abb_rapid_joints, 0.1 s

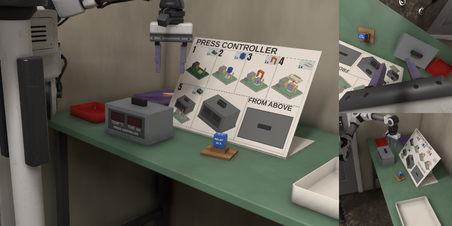R joints -52 114 68 110 60 100 80, 641 -71 203, 1 0 -100, -56 83 -1, 53. Torso joints 505. Base. Camera -283 -717 394, 79 55 -27, 58 -81 4
MoveAbsJ [-52.1,113.8,67.9,110.1,60.3,100.2,80.2], vmax, fine, tool0;
g_MoveTo 52.8;
Set_torso [505.0];
Set_base [0.0,0.0,0.0];

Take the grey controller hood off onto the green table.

MoveAbsJ [-56.9,114.0,67.3,112.0,59.1,99.5,66.9], vmax, fine, tool0;
g_MoveTo 39.2;
